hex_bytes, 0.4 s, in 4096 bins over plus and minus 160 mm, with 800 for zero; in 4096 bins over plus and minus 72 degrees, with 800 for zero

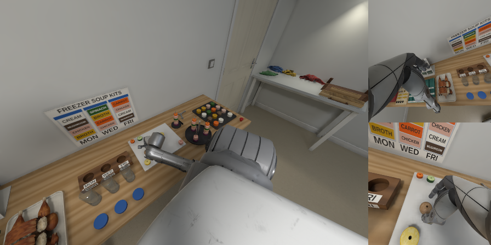R -259 717 490, -27 96 -12, -40 0 92, 33, tips 13 17 134, 16 85 135, 7 47 80, -11 44 71. L -420 129 29, 0 100 0, 86 0 -51, 104, tips 9 10 133, 25 -112 135, 6 -113 135, -11 -113 131. Base. Head -59 43. Camera 765, 0 68 73, 100 0 0

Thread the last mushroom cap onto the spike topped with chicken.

7B58088D3800800800C6280C8508008007A6800800800800800800800800800800800800800000800800800800800800800800800800800800800800800800800
